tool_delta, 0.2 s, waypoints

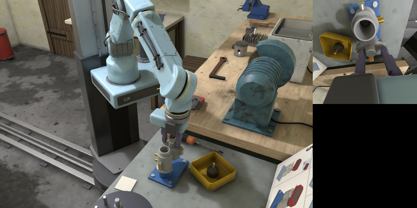R 48 548 617, 0 100 0, -87 0 50, 34. Base. Camera 652, -1 56 83, 100 2 0

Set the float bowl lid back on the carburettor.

R498501482501501498500
